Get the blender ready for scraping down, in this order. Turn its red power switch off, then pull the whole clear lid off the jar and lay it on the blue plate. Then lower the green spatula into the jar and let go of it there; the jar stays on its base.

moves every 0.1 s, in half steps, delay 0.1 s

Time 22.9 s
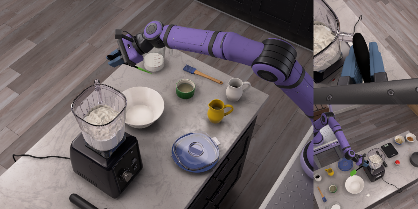C551 R454770526414549486470474592014e583730478

R502388492486506512500e523482500
R501388490486508512500e520484498
R496386486485508511500e514488496
R489388476484508512500e507494496
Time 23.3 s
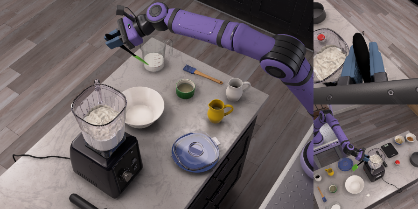C551 R453749524410541486476481595014e587726477

R481396467485508513500e500500493
R469404454483508514500e491506489
R457420442483508514500e479516484
R446448430485508513500
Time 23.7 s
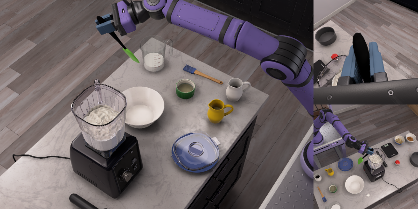C551 R446728514406531487484492598014e585728475

R435470420485508513500
R431490417488508511500
R430502416490506510500
R432504415489506509500
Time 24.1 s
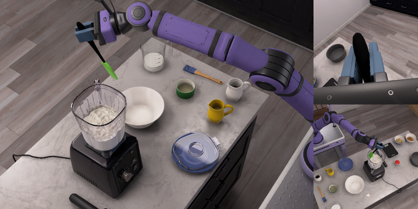C551 R431725496403522489489501599014e576736469

R438504425489506509500
R463502452492502507500
R490498483
hold
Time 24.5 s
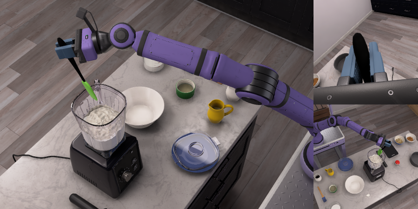C551 R422726486402517491492507599014e569744467

R505498501
hold
R503496501
hold
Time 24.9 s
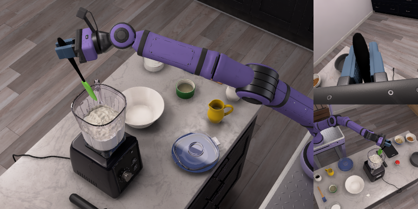C551 R422726486402517491492507599014e569744467

hold
R504498500
hold
R502516499e501500490
R501548497e505496485
R498574497
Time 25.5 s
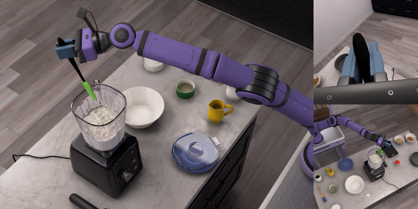C551 R422732486402517491492506599014e570743465

R499580498
R498582497
R500580496
R498582497e496506498
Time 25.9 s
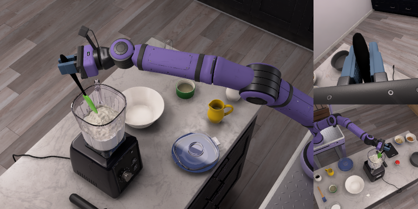C551 R421748485402517491492506599014e571742465

R499580498e491512492
R500580496e487516489
R498580497e485520486
R498572497
